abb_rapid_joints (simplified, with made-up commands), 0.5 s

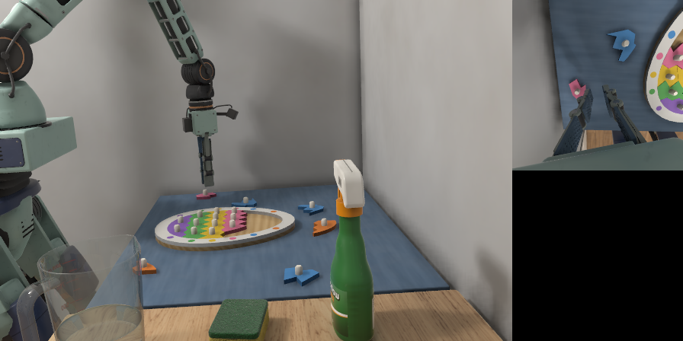R joints -29 43 7 111 -12 26 28, 402 263 70, 0 0 -100, 29 -96 0, 25. Torso joints 386. Base. Camera 542 -1088 373, -1 98 -21, 100 -1 -6
MoveAbsJ [-29.5,43.4,7.2,110.9,-11.6,26.5,28.1], v10, fine, tool0;
g_MoveTo 24.9;
Set_torso [385.9];
Set_base [0.0,0.0,0.0];

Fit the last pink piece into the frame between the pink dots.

MoveAbsJ [-36.2,47.0,6.4,106.0,-9.9,27.6,34.2], v150, fine, tool0;
g_MoveTo 25.4;
Set_base [-0.1,-0.2,0.0];
